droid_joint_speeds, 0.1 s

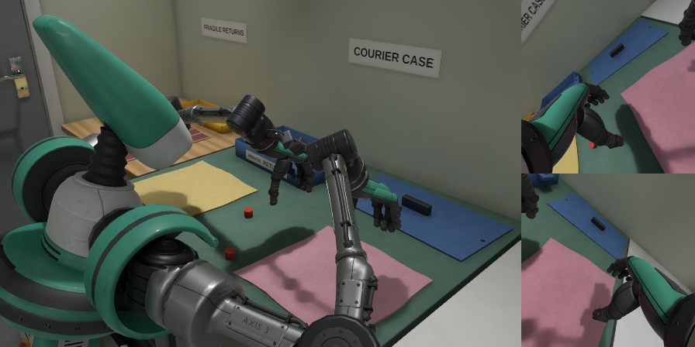R joints 96 80 -46 129 78 -90 47, 497 -281 125, 1 -1 -100, 100 -3 1, 82, tips 15 -2 124, 21 95 125, 4 95 125, -12 96 122, -27 93 108. L joints 122 14 -76 105 67 -102 85, 503 -75 124, -1 0 -100, -100 2 1, 82, tips 15 2 124, 21 -95 125, 4 -95 125, -12 -96 122, -27 -93 108. Torso joints 86. Base. Camera -125 -758 601, 57 71 -42, 77 -63 -2

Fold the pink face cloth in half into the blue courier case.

[0.00, -0.04, -0.01, -0.01, -0.02, -0.02, 0.01, 0.15, 0.000, 0.000, 0.000, 0.000, 0.000, 0.000, 0.000, 0.000, 0.000, 0.000, 0.000, 0.000, 0.000, 0.000, 0.000, -0.01, 0.02, 0.00, 0.00, 0.00, 0.01, -0.01, 0.14, 0.000, 0.000, 0.000, 0.000, 0.000, 0.000, 0.000, 0.000, 0.000, 0.000, 0.000, 0.000, 0.000, 0.000, 0.000, 0.000, -0.048, -0.154, 0.03]
